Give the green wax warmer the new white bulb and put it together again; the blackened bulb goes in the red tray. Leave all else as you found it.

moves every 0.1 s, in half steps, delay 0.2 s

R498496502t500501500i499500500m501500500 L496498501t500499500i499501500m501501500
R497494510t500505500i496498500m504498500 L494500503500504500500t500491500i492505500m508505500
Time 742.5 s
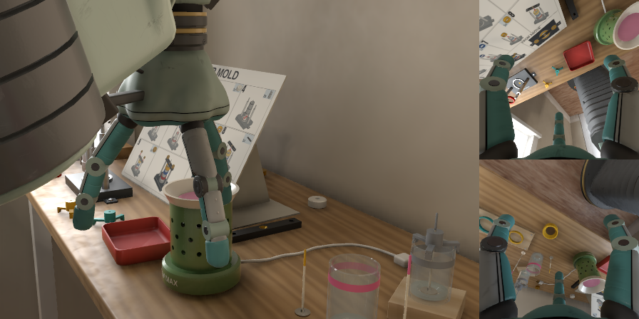C515 R484544365500600500451500587142t500418647i571541647m429541647e470504299 L465523478500600500549500413142t500582647i571459647m429459647e398475497

R497488524500498500500 L491504505500508500500t500488500i490506500m510506500
R499486552500494500500t500504500i496498500m504498500 L485514510500518500500t500489500i490505500m510505500
R500486589500490500500t500503500i497498500m503498500 L478524517500530500500t500492500i491505500m509505500
R501488617500488498500t500503500i497498500m503498500 L471534524500540500500t500494500i490505500m510505500
R500492635500486498500t500503500i497498500m503498500 L468538530500546500500t500495500i490506500m510506500
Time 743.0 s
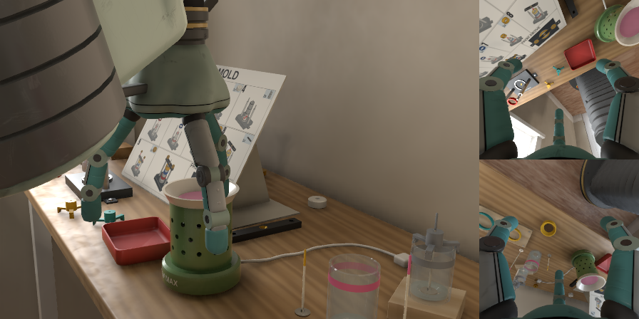C515 R484543374499600500448500585134t500425647i565538647m435538647e473503305 L463526479500600500539500408118t500568647i558467647m442467647e396476499

R499494641500486498500t500501500i501500500m499500500 L466540530498548500500t500495500i491506500m509506500
R501496641500486500500t500507502i490494502m510494502 L466538528498548500500t500493500i490506500m510506500
R501496641500486500500t500501500i499500500m501500500 L464538526500548500500t500492500i490506500m510506500
R501496641500484498500t500507501i490494502m510494502 L466538526500548500500t500492500i490506500m510506500
R502496639502484498500t500497499i503502499m497502499 L466540528500548500500t500492500i490506500m510506500
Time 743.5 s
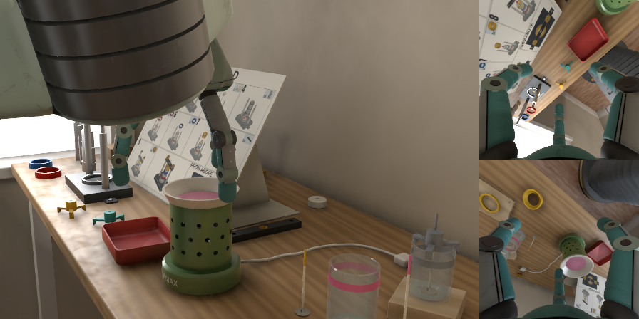C515 R485542400499600499440500580121t500430648i559534648m441534648e481501332 L458534485500600500510500400092t500559647i545474647m455474647e390480506

R500498637502486498500t500498499i504502499m496502499 L468538528500548500500t500492500i490506500m510506500
R501498617502488500500 L471532522500540500500t500491500i491505500m509505500
R500498589500490498500 L478524515500532500500t500490500i495503500m505503500
R499496554 L485514510500518500500t500488500i496502500m504502500
Ri500500499m500500499 L492506503500510500500t500488500
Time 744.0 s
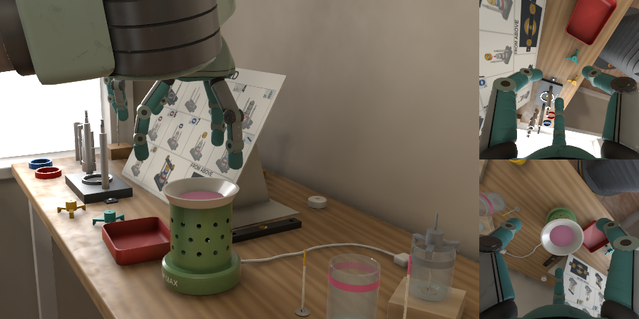C515 R485542426500600500433500574128t500428647i562536647m438536647e480499358 L452541490500600500479500402063t500546647i532482647m468482647e385483512

Lt500492498i487507496m513507496
Lt500496500i499500500m501500500
Lt500499500
hold
hold
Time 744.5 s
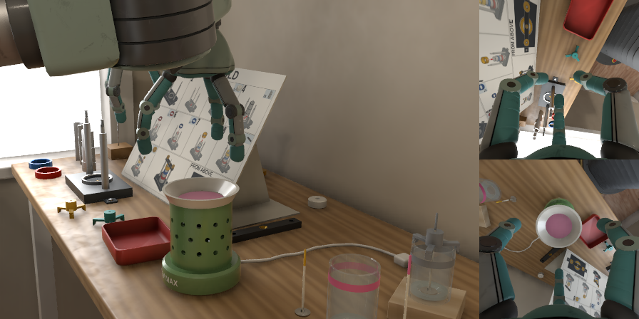C515 R485542430500600500432501573128t500428647i562536646m438536646e480498361 L451543491500600500475500403048t500534647i527485646m473484646e384484513

L498496498
L497494496
R497496496
hold
hold
hold
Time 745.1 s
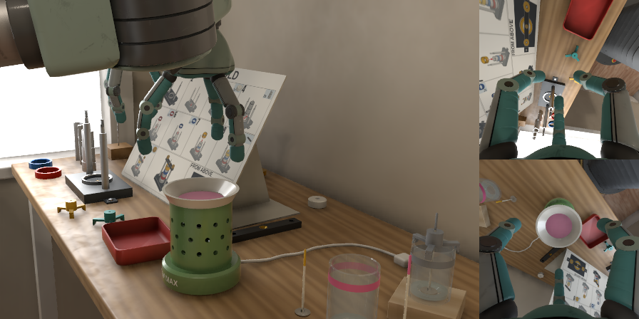C515 R485542429501600500432501573128t500428647i562536646m438536646e480498361 L451542490500600500475500403052t500534647i529483647m471483647e384484513

R498498500
R498508498 L498496500500506500500
R498522498 L498496500500512500500
R499548496 L498498498500524500500
R501572496 L498498498500534498500
R501592496 L498498498500542498500
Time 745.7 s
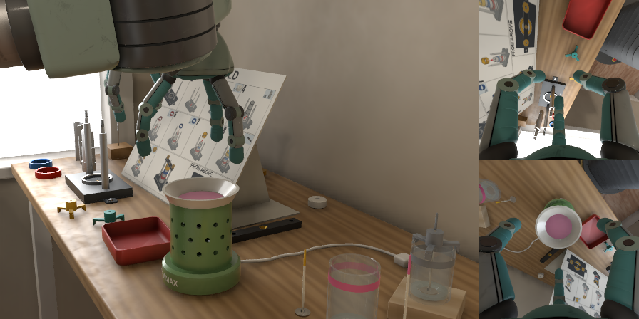C515 R485544429501600500432501573128t500428647i562536646m438536646e480500360 L451542491500600500471500404052t500534647i529483647m471483647e384483512

R498602498502500502500 L498496498500546498500
R498594498 L498496498500546500500
R496578497 L498498498500544500500
R498556498 L498498498500536500500
R498540498 L498498498500528500500
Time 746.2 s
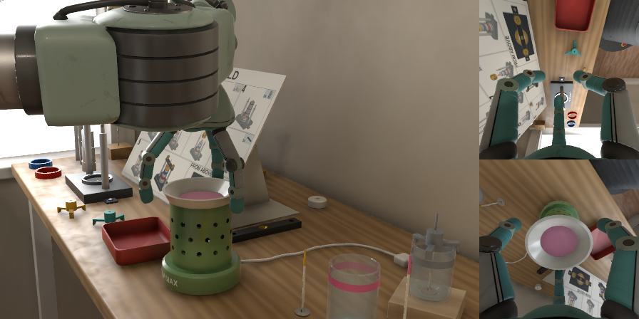C515 R485563429500600500432500573128t500428647i562536646m438536646e481514359 L451542490500600500444500417052t500534647i529483647m471483647e383482512

R498524500
hold
hold
hold
hold
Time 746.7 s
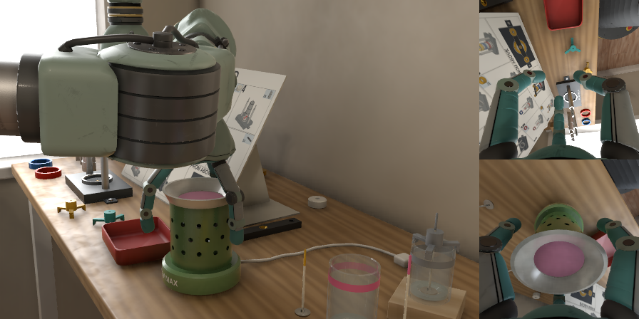C515 R485570429500600500432499573128t500428647i562536646m438536646e481517359 L451542490500600500432500426052t500534647i529483647m471483647e383482512

Rt500509500i492495500m508495500
Rt500512500i489494500m511494500
Rt500511500i489494500m511494500
Rt500507500i489494500m511494500
Rt500504500i489494500m511494500
Rt500504500i489494500m511494500
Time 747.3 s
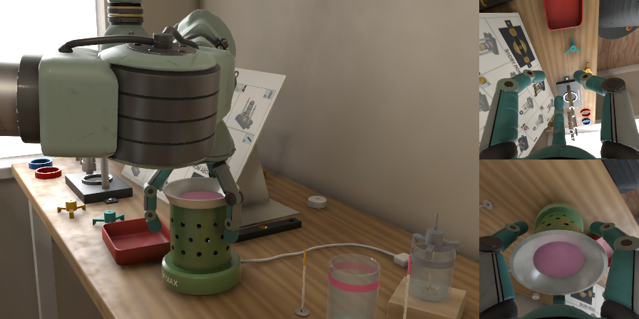C515 R485570429500600500432499573102t500440647i550529646m450529646e481517359 L451542490500600500432500426052t500534647i529483647m471483647e383482512

Rt500506500i489494500m511494500
Rt500508500i490494500m500499500
Rt500509500i501500500m499500500
Rt500509500i501501500
Rt500503500i494497500m506497500
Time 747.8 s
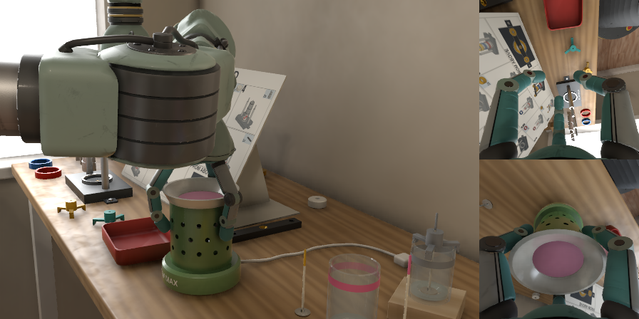C515 R485570429499600500432499573084t500449647i541524647m456525647e481517359 L451542490500600500432500426052t500534647i529483647m471483647e383482512

Rt500511498i480488496m519489497
Rt500520496i468482490m531482492
Rt500524494i466480487m534481489
Rt500524495i466482488
hold
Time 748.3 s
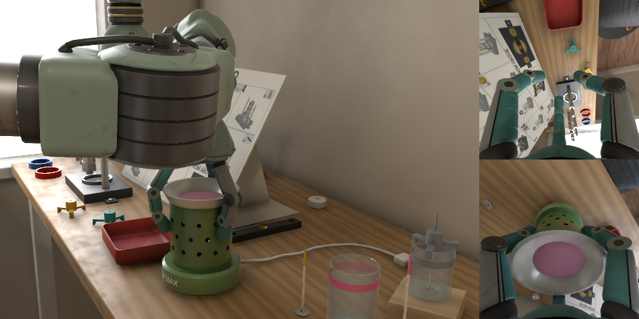C515 R485570429500600500432499573080t500452646i541523646m458524646e481517359 L451542490500600500432500426052t500534647i529483647m471483647e383482512

hold
R498482498
R498464498
R498438498
R498418498
R498406498
R498400498i466485489m533482490
R501396494e495436507 L504498486
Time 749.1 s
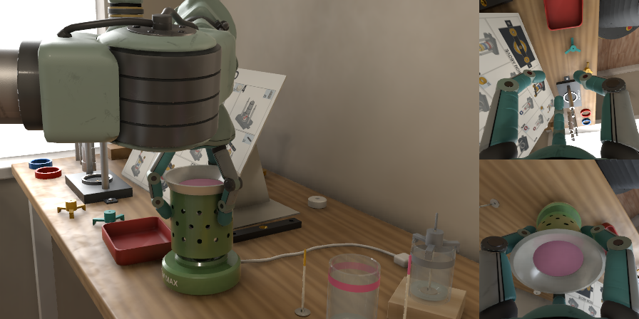C515 R486561429500600500432499573080t500452646i540522646m458525646e481510359 L451542490500600500432500426052t500534647i529483647m471483647e383482512

R506392485e494434499 L514500470502502500500
R520398458 L533500438502504500500
R538410430i466486489m532480490 L546502409502508500500
R551436402 L559502389500508500500
R562460385 L565502377500508500500
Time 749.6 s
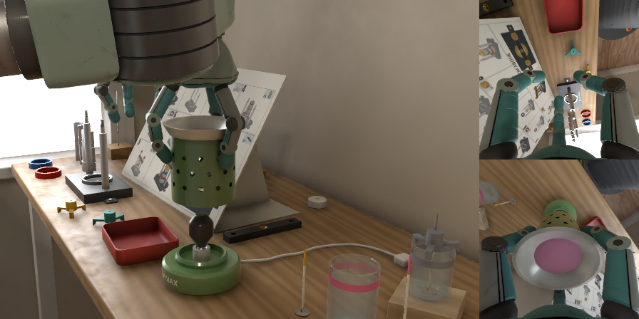C515 R487541426500600500432499573080t500452646i540522646m458526647e480497355 L454542485500600500431500427052t500534647i529483647m471483647e389482508

R564480379 L567502376500508500500
R565490377498500500500 L567502376500510500500
R562492379 L565504375500510498500
R562494379 L565504377500510498500
R564494379 L565506377500508498500
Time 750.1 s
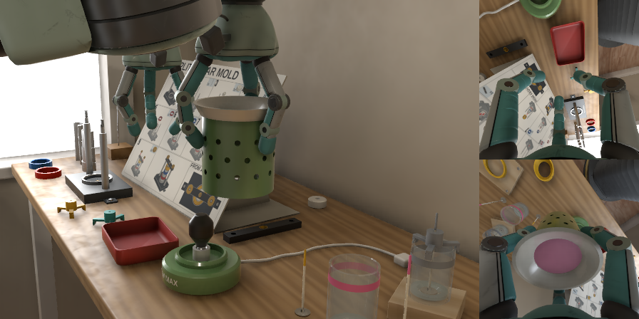C515 R500535403499600500432499573080t500452646i539523646m457525647e480493335 L468543461499600501427500432052t500534647i529483647m471483647e407482491

R564494381 L564512379500508498500
R562496383 L559528387498508498500e566542386
R559494391 L551546402498508500500
R546494413498500498500i466487489 L533554432498508500500
R533494438 L517548464
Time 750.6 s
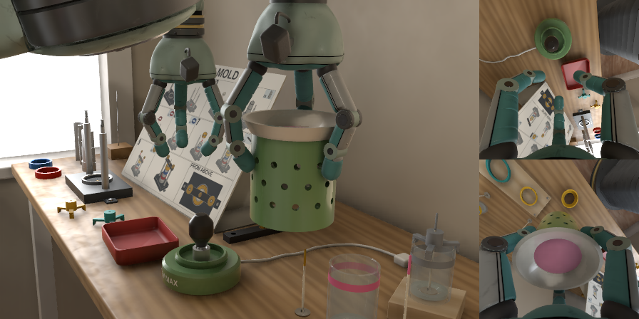C515 R515535376499600500432499573080t500452646i539523646m457525647e477492319 L483548434500600500423500437052t500534647i529483647m471483647e421487468

R515494466 L504530486
L498514498
hold
hold
hold
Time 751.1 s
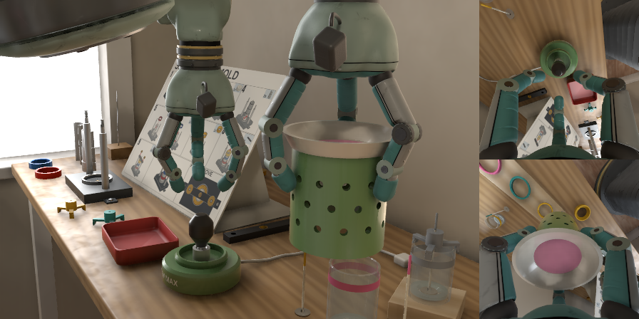C515 R520535368500600500432500573080t500452646i538523646m456524647e475492316 L486555429500600500421500438052t500534647i529483647m471483647e423492463

Ri468486489m535482489
hold
R496494503 L494498503
R493494505
L494498503
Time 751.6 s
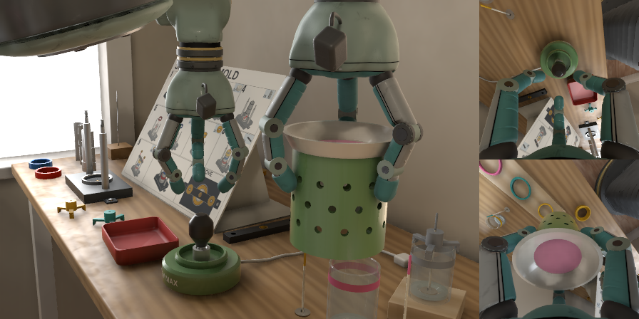C515 R520535368500600499432500573080t500452646i538523646m456525647e475492315 L486555429500600500421500438052t500534647i529483647m471483647e423492463

R496494503 L494496503
hold
hold
hold
L496502501500504498500t500497500i498502500m502502500
L496510501500510498500t500495499i493504498m507504498
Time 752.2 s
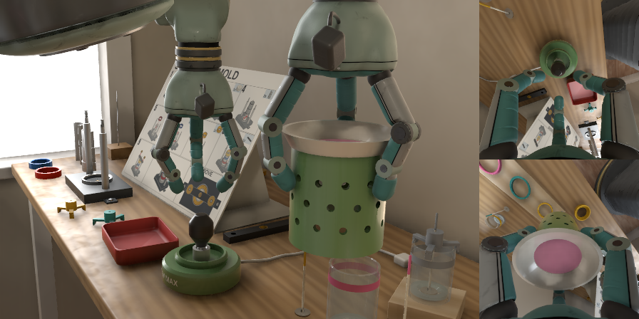C515 R520535368500600499432500573080t500452646i538523646m456525647e475492316 L485555429500600500421500438052t500534647i529483647m471483647e423492464

L496524501500520500500t500497500i498501500m502501500
Rm535483489 L498536502500528500500t500494499i492504498m508504498
L498546500500536500500t500500501i502499501m498499501
L498550500500538498500t500501500
L496548499500536500500i504498501m496498501
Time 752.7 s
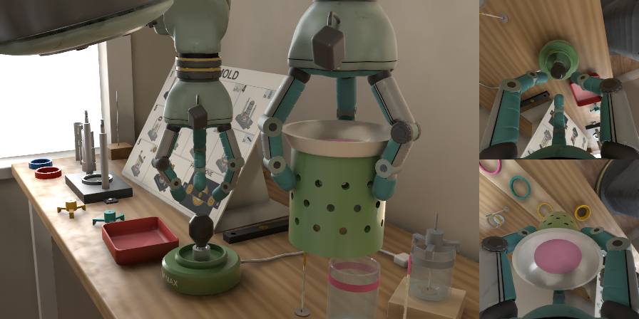C515 R520535368500600499432500573080t500452646i538523646m456525647e475492316 L486561429500600500412500453040t500529646i524486646m476486646e424495464

L496544501500528500500
L496536501
L496532501
L496520501
hold
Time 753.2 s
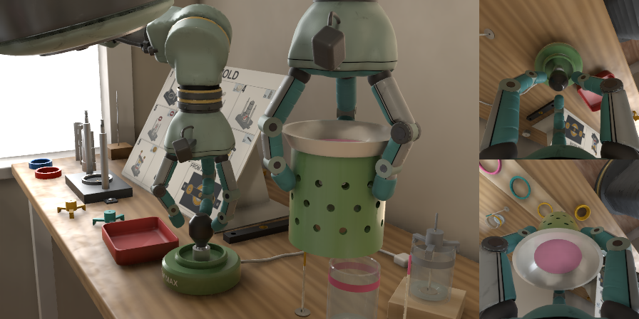C515 R520535368500600499432500573080t500452646i538523646m456525647e475492316 L486570430500600500406500466046t500531646i527484647m473484647e424501465

hold
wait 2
Lt500492500i492504500m508504500
Lt500489500i489506500m511506500
Rt500522495 Lt500489500i489506500m511506500
Lt500497500i498502499m502502499
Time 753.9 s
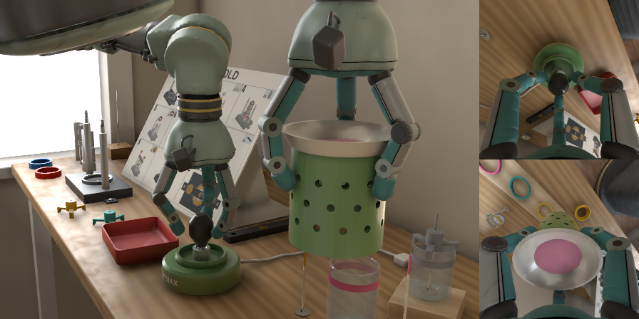C515 R520535368500600499432500573080t500452646i538523646m456525647e475492316 L486571430500600500406500466039t500527646i524486647m476486647e424502465

L494500499t500497497i492505495m506504496
L496504499t500491495i486509491m512507492
L496506499t500489494i483510490m516509491
L494508501500502500500t500488495i483511491
L494510501t500487494i481511490m518510491
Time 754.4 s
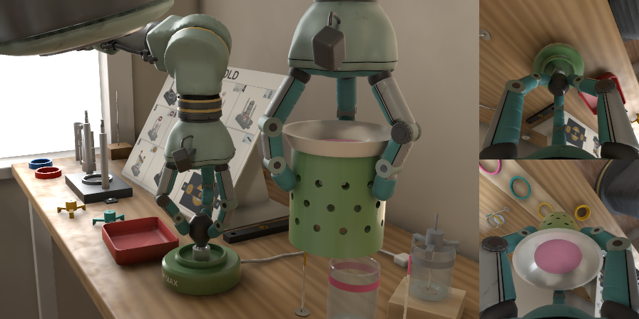C515 R520535368500600499432500573080t500452646i538523646m456525647e475492316 L486572430500600500406500466029t500522646i520488646m481489646e425502465

L494510501t500485493i479513488m520511489
L496510501500500500500t500484493i478514487m521512488
Lt500485493
hold
hold
L494508501500492500500
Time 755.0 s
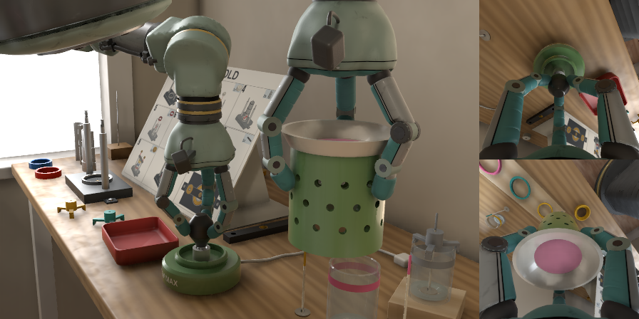C515 R520535368500600500432500573080t500452646i538523646m456525647e475492316 L486572430500600500406500467027t500522645i519488645m482489645e425502465

L494508501500480500500
L494508501500468500500
Rt499521496m535483489 L496508499500460500500
L496508499500456500500
L496508499500454500500i476510488m517514490
L496508497500454500500
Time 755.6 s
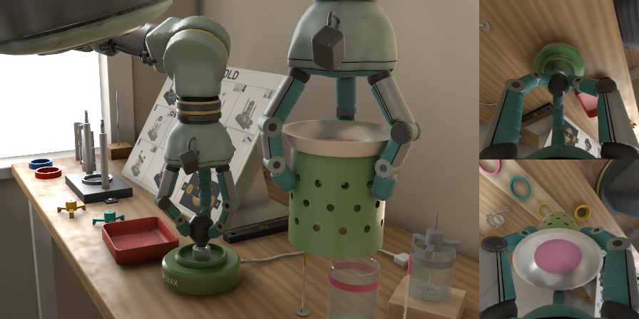C515 R520535368500600499432500573080t500452646i538523646m456525647e475492316 L485572430501600500413501451028t500522645i522491646m484488645e424503465

L496508497500454500500i474508488m515516490
L496508499500458500500
L496508499500468500500i474507488
L496508499500476502500
L496508499500482502500
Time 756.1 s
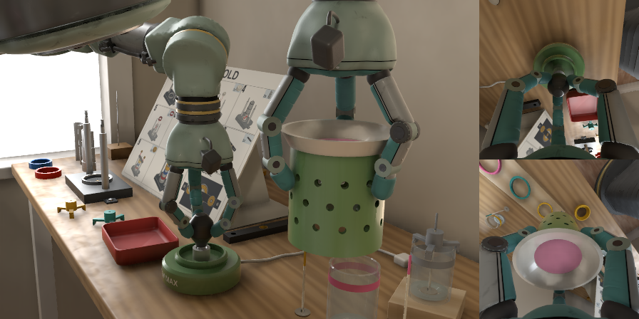C515 R520535368500600500432500573080t500452646i538523646m456525647e475492316 L485572430501600500432501426028t500522645i521490646m484488645e424503465

L496510499500484502500
R496494501 L496510501500484500500
Rt499521496i468487490 L496508501500480500500
L494508501500470500500i478512489m520513489
L494508501500470500500
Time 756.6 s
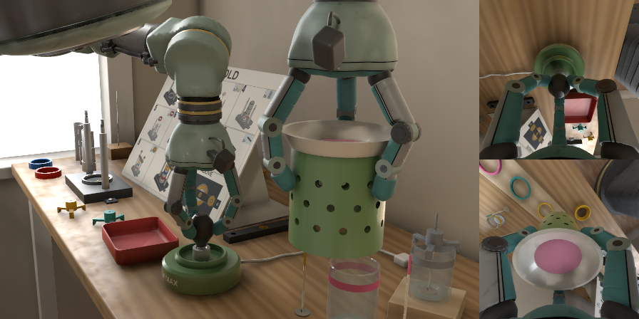C515 R520535368500600500432500573080t500452646i538523646m456525647e475492316 L486572429500600500441500420028t500522645i518488645m481490645e425503465

L494510501500478500500
hold
hold
hold
L496502501500454502500i479512488m519512489
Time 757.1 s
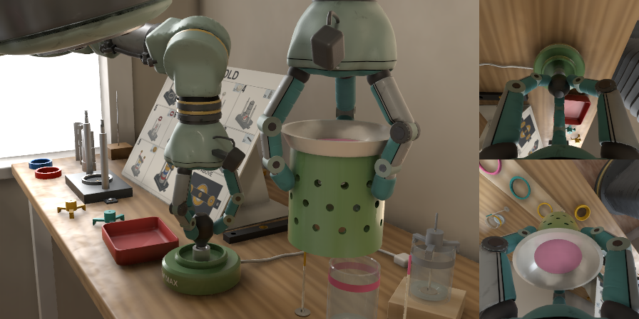C515 R520535368500600500432500573080t500452646i538524647m456525647e475492316 L486572429501600500453500412028t500522645i519488645m481490645e424504465

L496506501500410502500t500486494i481511490m518512491
L494506501500374502500
L494506501500362500500t500487494i482510490m516511491
L494506501500358500500i482510491
Rt499520496m536484489 L494504499500358500500i483509491m516510492
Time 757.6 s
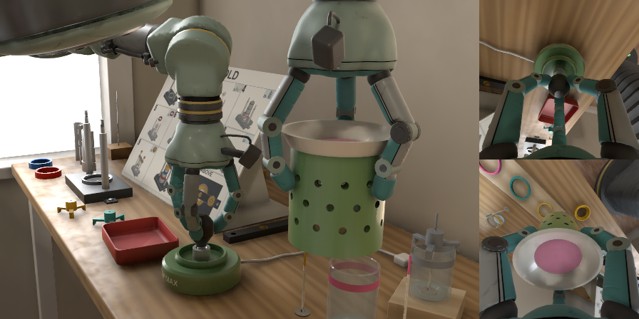C515 R520535368500600499432500573080t500452646i538524647m456525647e475492316 L486572429500600500498500400028t500522645i519489645m481490645e425504465

L494504499500358500500i483509492
L496504499500358500500e505524493
L496504499500356500500
L496504499500356502500
L496502501500356502500
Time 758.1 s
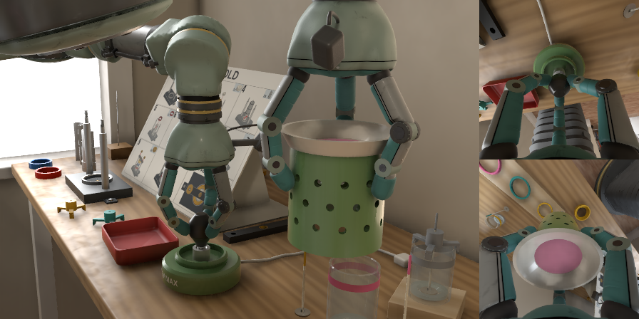C515 R520535368500600499432500573080t500452646i539524647m457526647e475492316 L486572429500600500582500443028t500522645i519489645m481490645e425507465

Re503502506 L496504501500356500500t500487495i484509492m515509493e503528492
L496504501500356500500
L496504501500358500500
L496504501500358500500
L496504501500358500500
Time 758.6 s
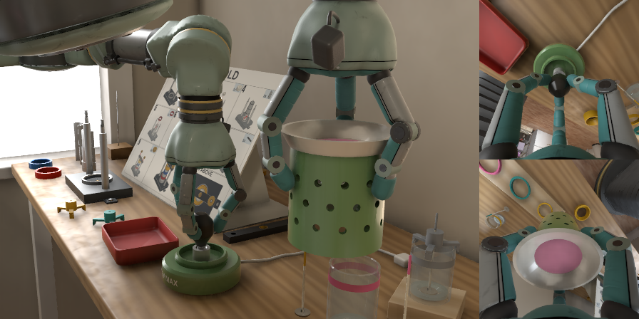C515 R520535368500600500432500573080t500452646i539524647m457526647e475492316 L486571429500600500592500539028t500522645i519489645m481490645e425511466

Rt499520496i468488490 L496504501500356500500
L496502501500356502500
L496504501500356502500e502534488
L496504501500356502500
L496504501500356500500
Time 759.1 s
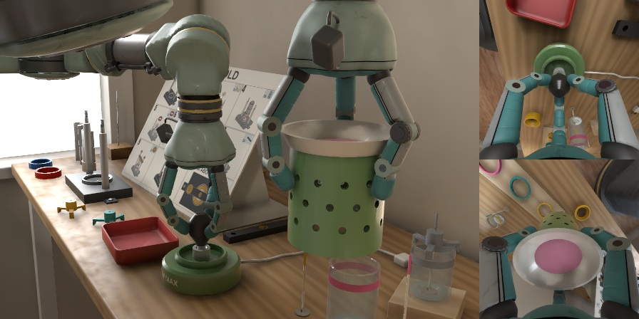C515 R520535368500600500432500573080t500453646i539524647m457526647e475492316 L486571429500600499508501600028t500522645i519489645m481490645e425514466

L496502501500358500500e499520494
L496502503500358500500
Rt499519496 L496502503500364500500
L496504501500400500500
hold
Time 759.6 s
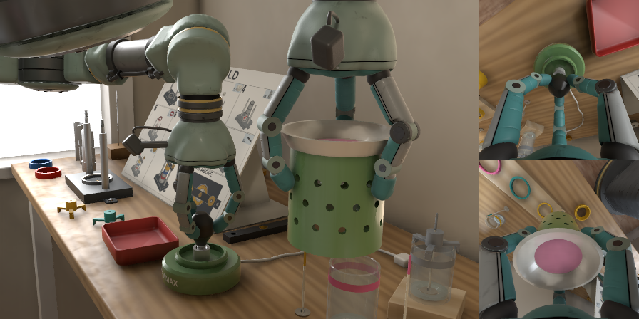C515 R520535368500600500432500573080t500452646i539524647m457526647e475492316 L486571429500600500421501562028t500522645i519489645m481489645e424519465

L496504501500478500500
hold
hold
hold
L496498501
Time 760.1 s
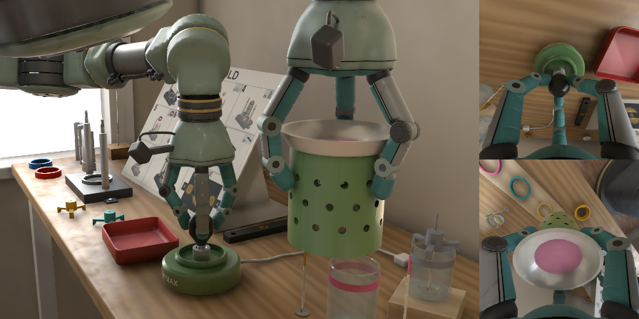C515 R520535368500600500432500573080t500452646i539524647m457526647e475492316 L486571429501600500409501541028t500522645i519489645m481489645e424520465

Rt499519497i469489491
hold
hold
L496496501
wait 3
L496500501500502500500t500491496i489507495m511507495
L496504501500504500500t500497499i497502499m503502499
L496504501500506500500t500501500i501500500m499500500
L496504501500514500500t500502500i502499500m498499500
L496504501500548500500t500504500i503499500m497498500
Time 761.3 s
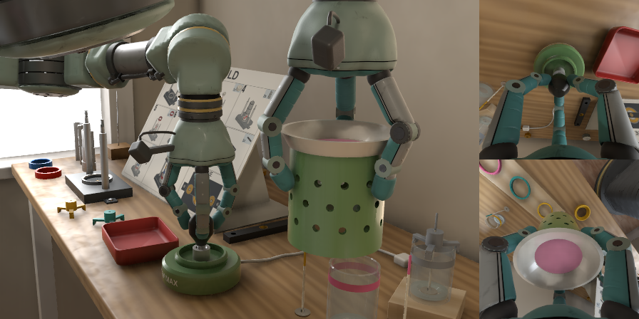C515 R520535368500600500432500573080t500453646i539524647m457526647e475492316 L486571429500600500409500542029t500523645i520488646m481489646e424520465

L496500501500588500500i502499500
L496496501500620500500t500502500
L496494499500634500500i501499500m498499500
L496496499500636500500t500501500i501499500
L496496499498638500500i502499500m498499500
